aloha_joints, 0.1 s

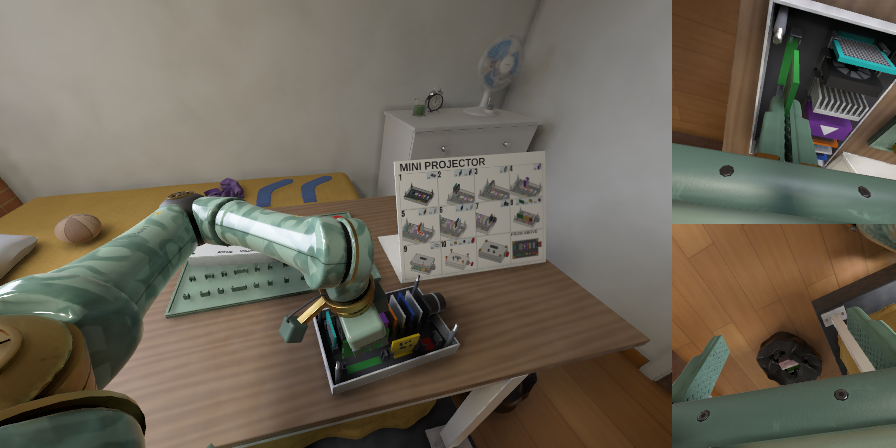R joints 65 85 -35 115 146 -137 47, 401 -442 981, 0 0 -100, -56 83 0, 110. L joints 85 48 -74 140 110 -112 87, 391 139 897, 20 -15 -97, 61 79 0, 3. Torso joints 232. Base. Head 36 35. Camera 184 51 1283, 66 47 -58, 58 -81 0
[1.482, 0.837, -1.289, 2.443, 1.913, -1.951, 1.522, 0.02, 1.139, 1.485, -0.615, 2.010, 2.556, -2.386, 0.820, 1.00, 0.232, 0.000, 0.000, 0.000, 0.620, 0.617]

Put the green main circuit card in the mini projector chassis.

[1.410, 0.834, -1.306, 2.431, 1.812, -1.926, 1.492, 0.00, 1.139, 1.485, -0.615, 2.010, 2.556, -2.386, 0.820, 1.00, 0.232, 0.000, 0.000, 0.000, 0.619, 0.617]
